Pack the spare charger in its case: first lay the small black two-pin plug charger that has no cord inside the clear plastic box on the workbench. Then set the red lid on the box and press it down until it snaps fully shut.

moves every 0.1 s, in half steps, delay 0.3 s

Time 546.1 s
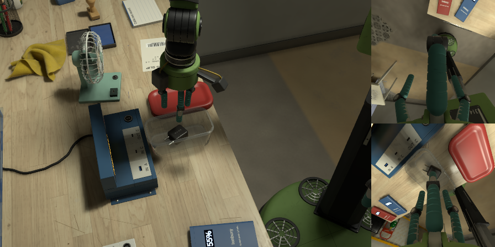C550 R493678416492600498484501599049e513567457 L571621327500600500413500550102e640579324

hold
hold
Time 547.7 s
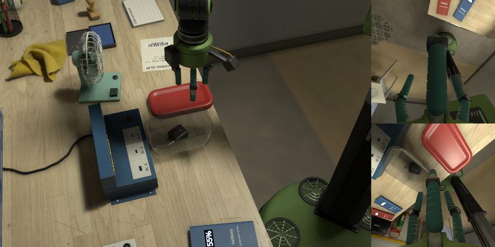C550 R503675431499600501498499600063e514555460 L571613327500600500413500550102e640569323

R554568579506528485500
R542580556505524487500
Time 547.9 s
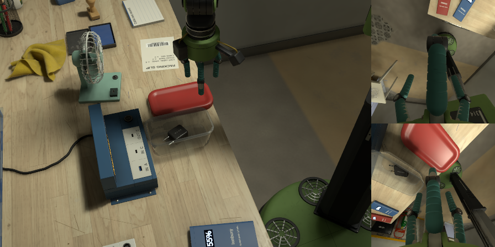C550 R508678438502600501505499600066e514555461 L571613328500600500413500550102e640569323

R521578533504518491500
R511566515
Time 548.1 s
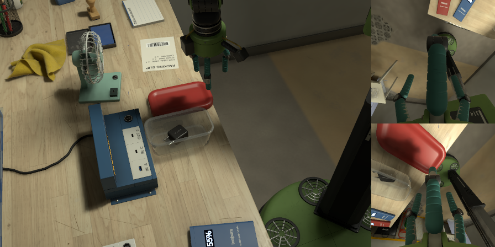C550 R514682448507600503515496599069e513557462 L571614327500600500413500550102e640569323

R502542505
R502522501
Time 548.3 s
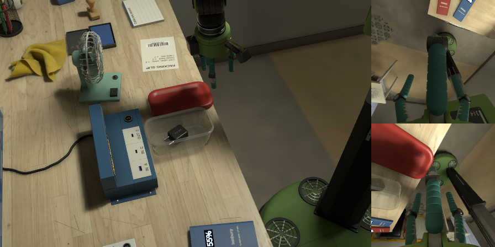C550 R518688453511599503522494597069e511563465 L571613328500600500413500550102e640569323

hold
hold
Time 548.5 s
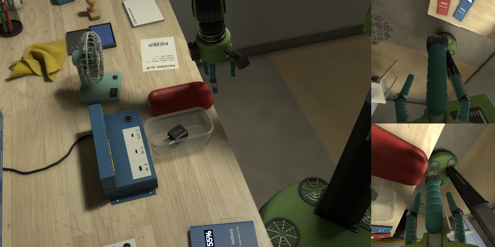C550 R519694455514599504525493596069e510569468 L571613328500600500413500550102e640569323

hold
hold
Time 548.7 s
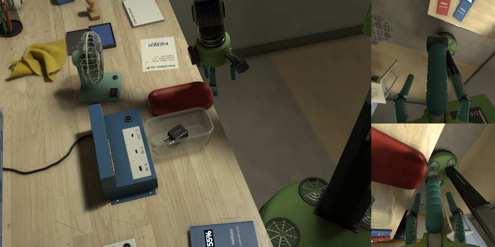C550 R520697455514599504526493596069e509572469 L571613327500600500413500550102e640569323

R496512498
R493526497
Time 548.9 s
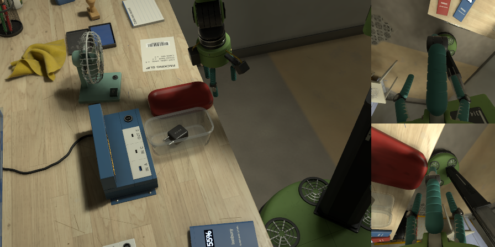C550 R520697455514599504526493596069e509573470 L571613327500600500413500550102e640569323

R493536497
R493538497
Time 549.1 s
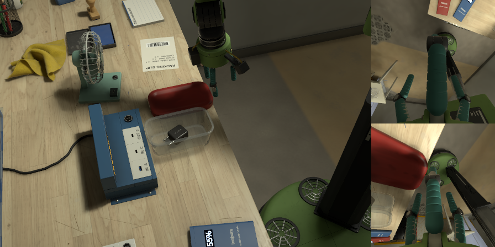C550 R520697455514599504526493596069e509573470 L571613327500600500413500550102e640569323

R494532498
R496526500
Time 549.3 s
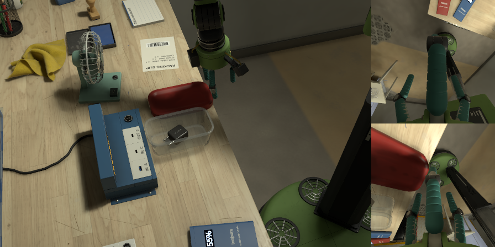C550 R519699455514599504526493596069e509574470 L571613327500600500413500550102e640569323

R498516499
hold
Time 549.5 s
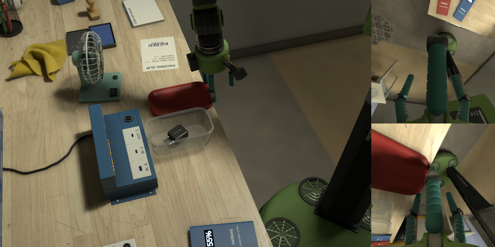C550 R519702455514599504526493596069e508578471 L571613327500600500413500550102e640569323

hold
hold
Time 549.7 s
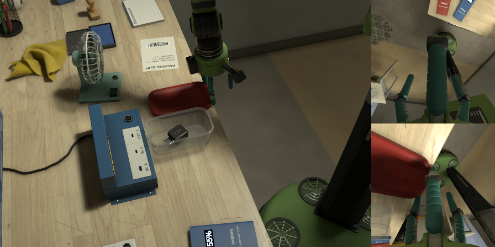C550 R518704455514599504526493596069e508580472 L571613328500600500413500550102e640569323

R500500500498500499483
hold
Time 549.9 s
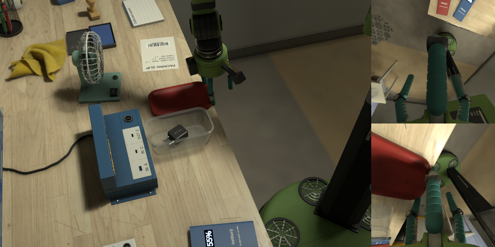C550 R518705455514599504526493596069e508581472 L571613327500600500413500550102e640569323

hold
hold
hold
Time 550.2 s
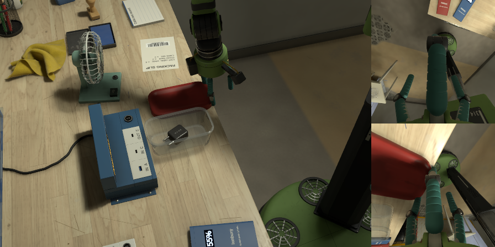C550 R518705454514599504526493596068e508581472 L571613327500600500413500550102e640569323

R500500500500500500492
hold
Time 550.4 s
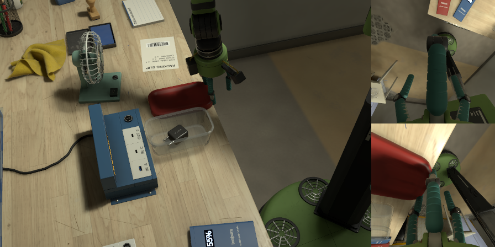C550 R518705455514599503526493596058e508581472 L571613327500600500413500550102e640569323

hold
hold
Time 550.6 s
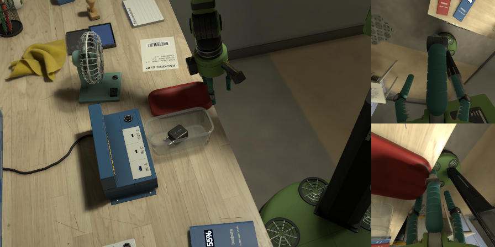C550 R518705455514599503526493596058e508581472 L571613327500600500413500550102e640569323

R501482498499500502500
R503462497498500504500
R503434493498498510500
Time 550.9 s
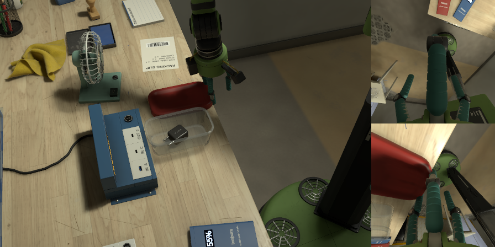C550 R518705455514599503526493596058e508581472 L571613327500600500413500550102e640569323

R502414486497498514500
R502408468495498517500
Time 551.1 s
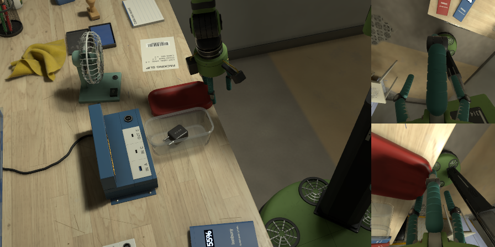C550 R518704454513599503526494596058e508581472 L571613328500600500413500550102e640569323

R503416451495498517500
R503438425494496519500
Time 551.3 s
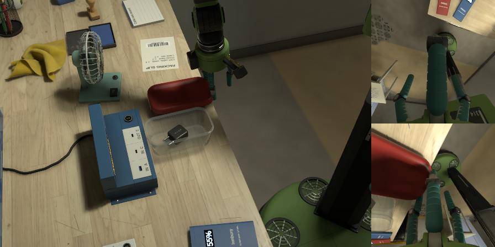C550 R518699454511599503525495597058e509576471 L571613328500600500413500550102e640569323

R502460406494496519500
R499478402495496517500
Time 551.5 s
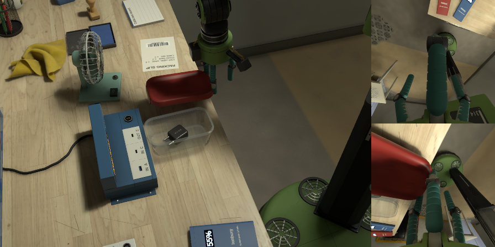C550 R518691451506600501525497597058e511569471 L571613327500600500413500550102e640569323

R500490411495498513500
R499496439
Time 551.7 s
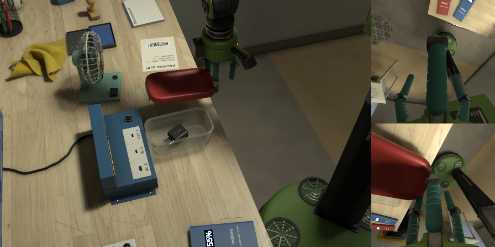C550 R519686446501600500524500597058e513565472 L571613327500600500413500550102e640569323

hold
R501500487499500502500
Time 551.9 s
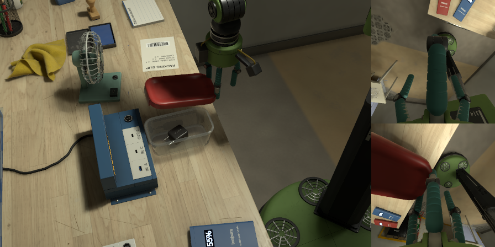C550 R519684438496600499523502597058e513567474 L571613328500600500413500550102e640569323

hold
hold
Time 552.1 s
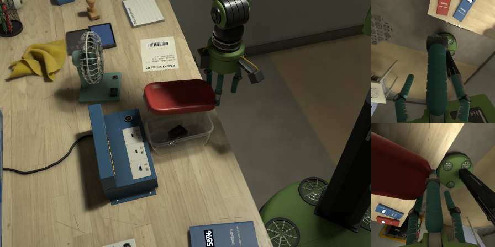C550 R519684433494600498523503597058e512571475 L571614327500600500413500550102e640569323

R500500500
R501502492
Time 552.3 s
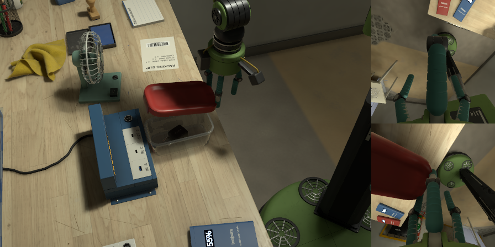C550 R519684432494600498523504597058e512572475 L571613327500600500413500550102e640569323

R502504475
R503510456
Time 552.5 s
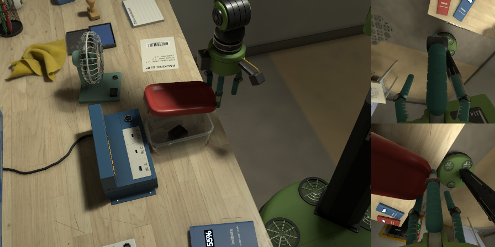C550 R519684432494600498523504597058e512572475 L571613328500600500413500550102e640569323

R504518443
R502526447501500498500
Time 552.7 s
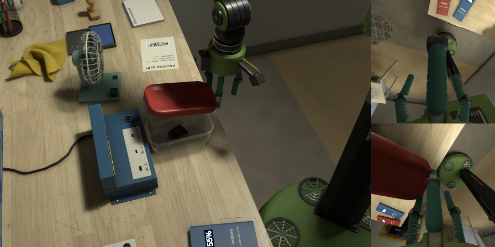C550 R519684431494600498523504597058e512572475 L571613327500600500413500550102e640569323

R502532464
R499532482500500500500
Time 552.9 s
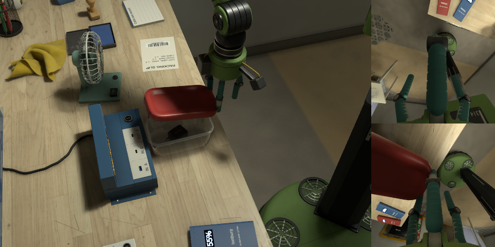C550 R519685429494600498523504597058e511575475 L571613327500600500413500550102e640569323

R499528493
R493518495
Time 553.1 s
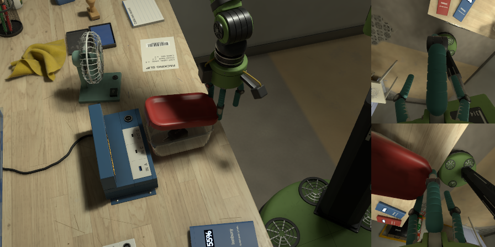C550 R519687424494600498523503597058e509582475 L571613327500600500413500550102e640569323

R489510495
R486504497
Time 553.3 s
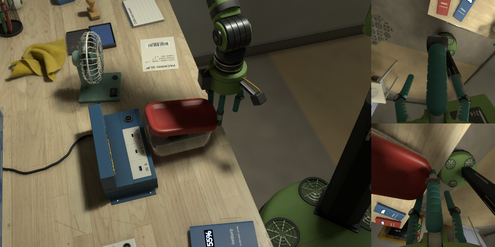C550 R519690422495600498523503597058e508588475 L571613327500600500413500550102e640569323

R486500497
R489500495502500496500
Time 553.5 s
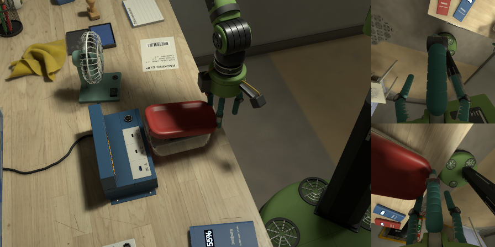C550 R519691422494600498523503597058e508590475 L571613328500600500413500550102e640569323

R491498496503500486500
R493498497507500479500
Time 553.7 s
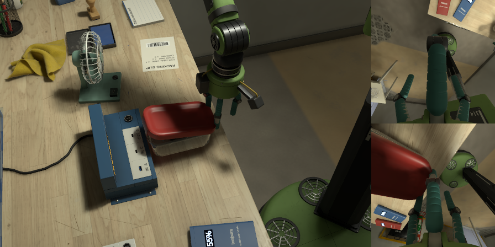C550 R518692422494600498523503597058e508591475 L571613327500600500413500550102e640569323

R494496498508500475500
R494498498507500477500
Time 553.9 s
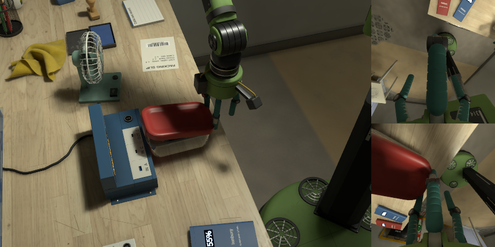C550 R517692421495600498523503597058e508590475 L571613327500600500413500550102e640569323

R496498498507500479500
R496500498504500484500
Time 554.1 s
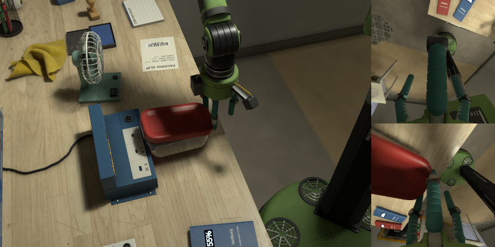C550 R516691421501600500523499597058e508591475 L571613327500600500413500550102e640569323

R496502498
hold
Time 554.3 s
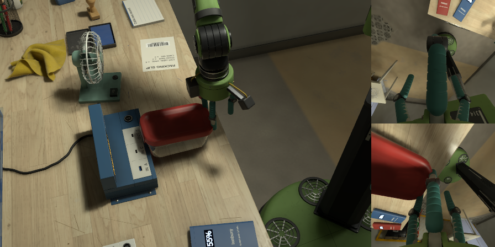C550 R516691421509600503523495597058e508592475 L571613327500600500413500550102e640569323

hold
R498502499
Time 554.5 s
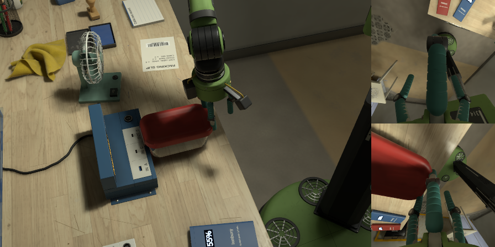C550 R516691421513599504523493597058e508593475 L571613327500600500413500550102e640569323

hold
hold
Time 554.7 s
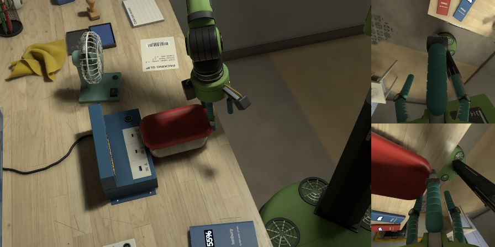C550 R516691421514599504523493597058e508594475 L571613328500600500413500550102e640569323

R498502499500500500511
hold
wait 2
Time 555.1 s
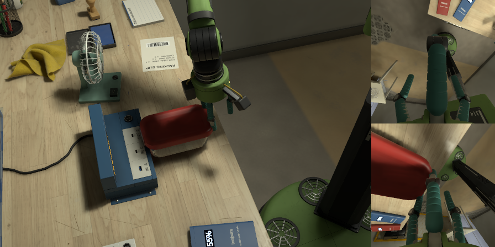C550 R516691421514599504523493597058e508594475 L571613327500600500413500550102e640569323

R500490500
R500474500
